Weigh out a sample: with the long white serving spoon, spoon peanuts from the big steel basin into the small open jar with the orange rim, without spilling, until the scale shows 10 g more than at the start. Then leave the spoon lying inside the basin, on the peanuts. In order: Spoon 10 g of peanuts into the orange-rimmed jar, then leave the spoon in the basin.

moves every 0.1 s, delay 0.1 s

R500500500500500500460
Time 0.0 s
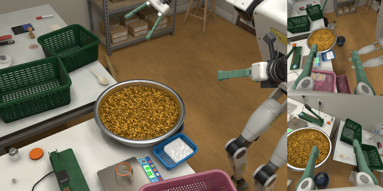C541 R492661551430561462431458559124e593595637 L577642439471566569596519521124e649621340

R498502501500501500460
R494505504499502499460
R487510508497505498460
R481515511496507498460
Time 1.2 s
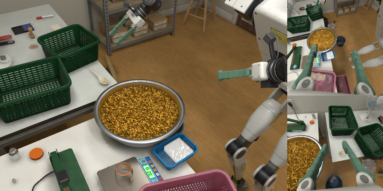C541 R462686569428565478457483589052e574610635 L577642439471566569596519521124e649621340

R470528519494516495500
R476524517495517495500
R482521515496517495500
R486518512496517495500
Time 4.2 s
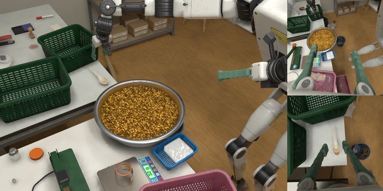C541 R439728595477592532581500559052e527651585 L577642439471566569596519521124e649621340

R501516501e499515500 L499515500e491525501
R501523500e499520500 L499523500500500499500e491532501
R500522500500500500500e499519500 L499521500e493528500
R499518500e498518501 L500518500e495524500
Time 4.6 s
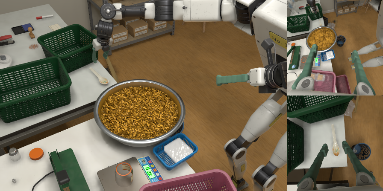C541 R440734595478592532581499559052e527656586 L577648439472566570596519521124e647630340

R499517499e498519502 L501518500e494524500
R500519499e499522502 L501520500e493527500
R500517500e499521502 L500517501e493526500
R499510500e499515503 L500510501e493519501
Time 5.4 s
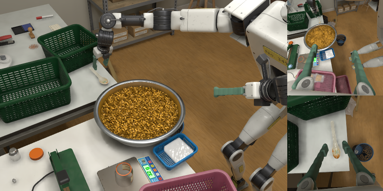C541 R439745595477592532581500559052e526668587 L577659439471566569596520521124e642646340

hold
R499503501500500500485
R497507504
R493514508500501500500
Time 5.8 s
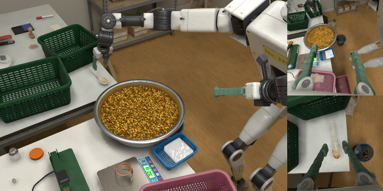C541 R439745595477592532581500559052e526668587 L577659439471566570596520521124e642646340

R488522512
R485528514500501501500
R485528514
R487525512e493504473
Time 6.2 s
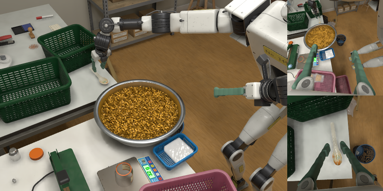C541 R434754600478592532582500557037e524669580 L577659439471566570596520521124e642646340

R490522509e495505479
R494520506e498506486
R496515504e501508495
R497509502e502507499
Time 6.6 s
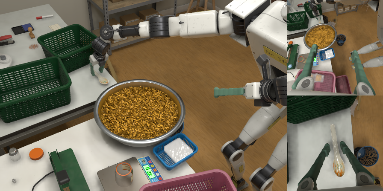C541 R431764604478592532582500557037e521670570 L577659439471566570596520521124e642646340

R498504502
R499501501
hold
hold
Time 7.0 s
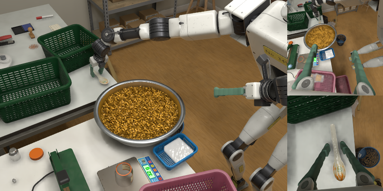C541 R430767604478592532582500557037e521672570 L577659439471566570596520521124e642646340

R500501500
R500503500
R500504500e502505503
R500504500e503507504
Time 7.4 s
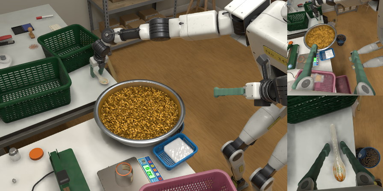C541 R430767605477592532582500557037e522672570 L577659439471566570596520521124e642646340

R500500500e499498499
Re498496497
hold
hold
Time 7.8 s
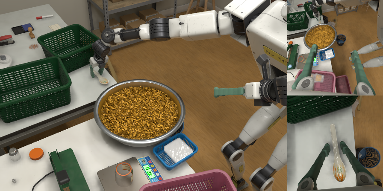C541 R430767604477592532582500557037e522673570 L577659439471566570596520521124e642646340

hold
hold
R500500500500500500463
hold
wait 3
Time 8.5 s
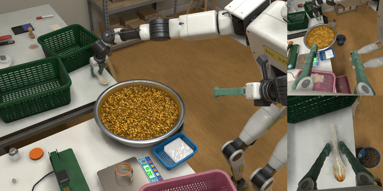C541 R431767604477592532582500557032e522673570 L577659439471566570596520521124e642646340

hold
hold
hold
R497493500500500502500e503503510
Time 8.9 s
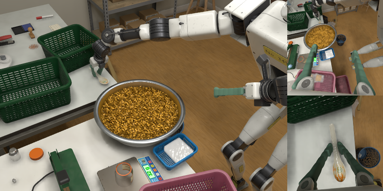C541 R431767604477592532582500557017e522673570 L577659439471566570596520521124e642646340

R500489499501500503500e507506521
R506488498502499502500e512508530
R507487497502498502500e513506531
R505484497501498503500
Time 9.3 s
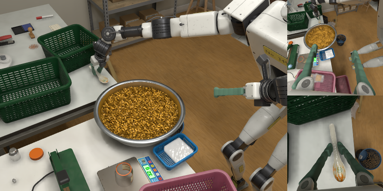C541 R431764604474590534582502558017e525675579 L577659439471566570596520521124e642646340

R503481494502497504500
R500472489504494505500
R498464484506492506500
R495458478507490507500
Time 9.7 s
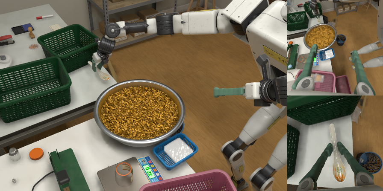C541 R432752600464586537577505564017e530676591 L577659439471566570596520521124e642646340

R493455473508487508500
R492454470508486509500
R493455469507487509500
R495457467507487509500
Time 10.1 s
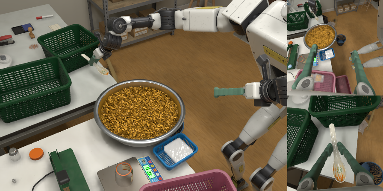C541 R429735590449577538564505576017e533673598 L577659439471566570596520521124e642646340

R497460466506486509500
R500469461505485508500
R503478456503484507500
R507487451502482506500
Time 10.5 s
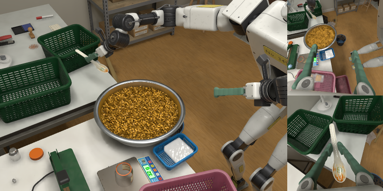C541 R428718574432566532546505588017e535670602 L577659439471566570596520521124e642646340

R510493448502481505500
R512496446501481505500
R513496446500482505500
R515496446500481505500
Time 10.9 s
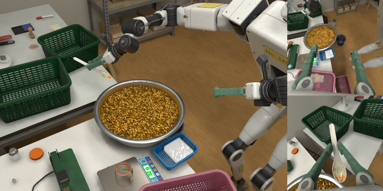C541 R432714552420559514521504598017e537670605 L577659439471566570596520521124e642646340

R517497446500481505500
R518496446499481505500
R519497446499481505500
R520497447499481505500
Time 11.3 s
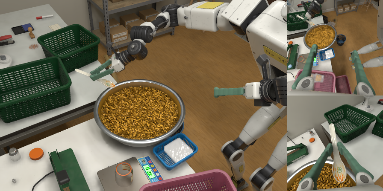C541 R440712525415552489490504599017e538671606 L577659439471566570596520521124e642646340

R522496448498481505500e502501502
R523496449497481505500e501501501
R524496449497481505500
R524496450498481505500
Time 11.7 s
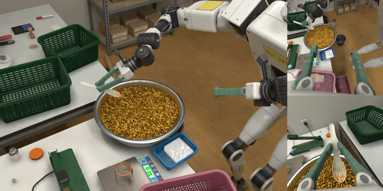C541 R450711503418545465463505593017e539672606 L577659439471566570596520521124e642646340

R525496452497481505500
R525497456497482504500
R523497461497484503500
R517498471498489502500
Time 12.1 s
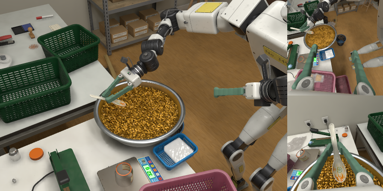C541 R461709482428539443439504579017e538676603 L577659439471566570596520521124e642646340

R510499483498493502500
R505500492499496501500
hold
hold
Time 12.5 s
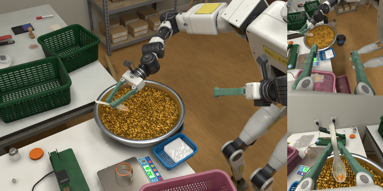C541 R465709476433536436432504573017e538679602 L577659439471566570596520521124e642646340

hold
R503502501499498501500
R508505502497496503500
R515510503494494505500
R519512505491492507500
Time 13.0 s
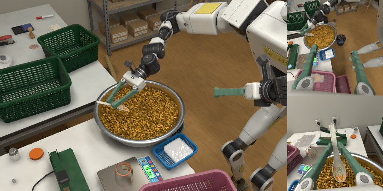C541 R466709476434535434431504572017e539679603 L577659439471566570596520521124e642646340

R521515508490491508500
R522517510491491507500
R519517511494493505500
R515516510497495502500
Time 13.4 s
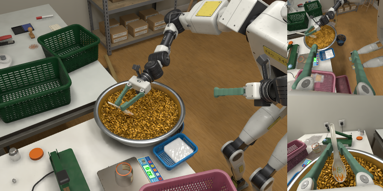C541 R474715478440520423422505562017e546682610 L577659439471566570596520521124e642646340

R511516509500497499500
R508516509503499498500
R506515508505500496500
R505515506506500495500
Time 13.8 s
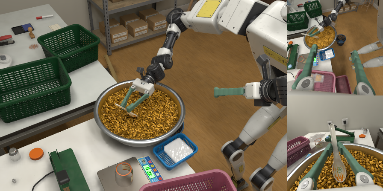C541 R481723483444518419418505557017e549681613 L577659439471566570596520521124e642646340

R503515503509500493500
R501516502511500492500e493488498
R500516500513500490500
R500517500514500488500
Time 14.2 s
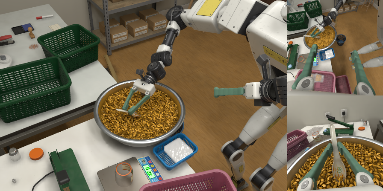C541 R482730485447532422419506558017e548678614 L577659439471566570596520521124e642646340

R500516500515500488500
R501515502515500488500
R502514503515500489500
R503511504515499489500
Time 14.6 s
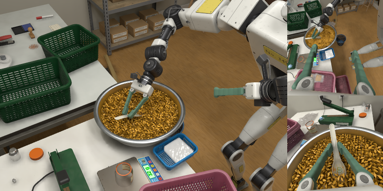C541 R482737485454556431420508560017e543675609 L577659439471566570596520521124e642646340

R503505505513499490500
R503499505511500492500
R501491501507501495500
R498484495
